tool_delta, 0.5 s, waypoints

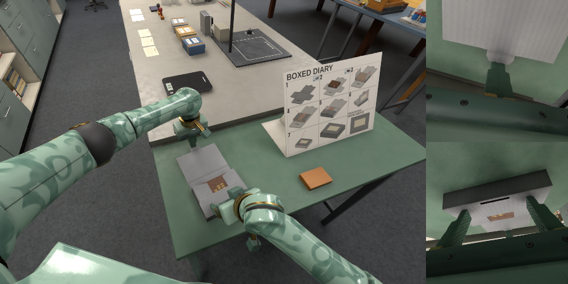R 45 566 251, -27 82 51, -89 0 -46, 90. L -76 587 482, 0 100 1, -89 0 -46, 0. Base. Camera 610, 0 77 64, 100 0 0

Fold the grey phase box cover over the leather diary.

R505499506501501500501 L515499461500501500500 B500500500
